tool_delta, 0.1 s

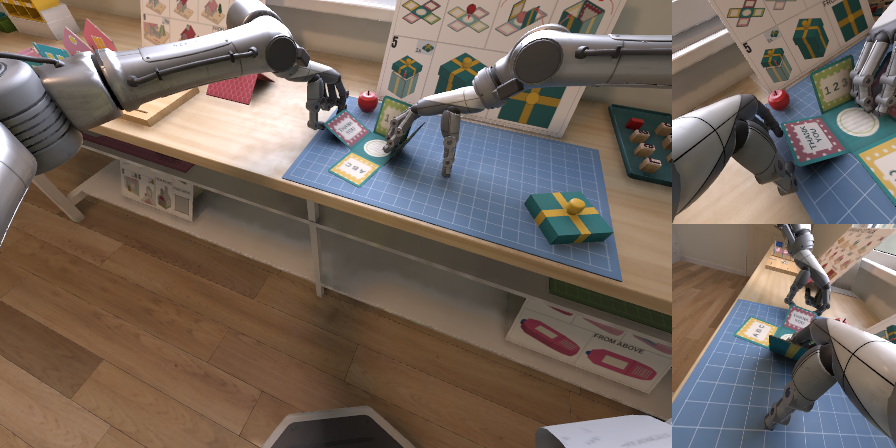R 154 373 467, -23 94 -26, -77 -1 63, 104, tips 9 -10 133, 25 111 135, 6 113 135, -11 113 131. L -10 379 598, 20 96 -17, -62 0 -78, 26, tips 15 -21 122, 17 -79 124, 7 -47 80, -11 -43 71. Base. Head -5 51. Camera 396, 0 78 63, 100 0 0

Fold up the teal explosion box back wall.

R500499502501501500500t500500501i500501500m500500500r499496501 L520500487500500500502t500502500i499499500m500500501r500500500 B500500500
